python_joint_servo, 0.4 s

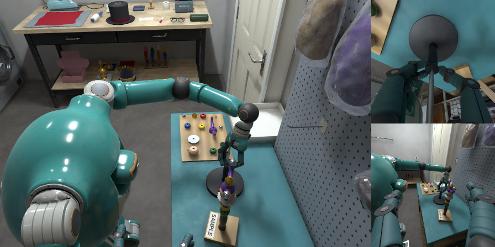R joints 15 45 61 127 -43 89 -120, 266 -306 410, 32 95 -7, 94 -31 13, 126, tips 0 -75 146, 12 74 147, -12 74 147. L joints 87 42 -61 72 -82 96 -6, 520 109 130, -26 -18 -95, 59 -80 -1, 19, tips 0 18 145, 12 -19 146, -12 -17 146. Torso joints 456. Base. Camera 323 -564 934, 4 76 -65, 100 -6 -1
right.servo_j([0.267, 0.793, 1.072, 2.213, -0.746, 1.558, -2.096])
right.gripper.move(0.126)
right.move_thumb(0.000, -0.075, 0.146)
right.move_index(0.012, 0.074, 0.147)
right.move_middle(-0.012, 0.074, 0.147)
left.servo_j([1.525, 0.741, -1.059, 1.260, -1.430, 1.674, -0.099])
left.gripper.move(0.019)
left.move_thumb(0.000, 0.018, 0.145)
left.move_index(0.012, -0.019, 0.146)
left.move_middle(-0.012, -0.017, 0.146)
torso.move(0.456)
base.move(0.000, 0.000, 0.000)

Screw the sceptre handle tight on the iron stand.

right.servo_j([0.267, 0.792, 1.070, 2.211, -0.747, 1.559, -2.098])
left.servo_j([1.660, 0.600, -1.219, 1.099, -1.475, 1.817, -0.959])
left.gripper.move(0.004)
left.move_thumb(0.000, 0.007, 0.141)
left.move_index(0.012, -0.009, 0.143)
left.move_middle(-0.012, -0.009, 0.143)
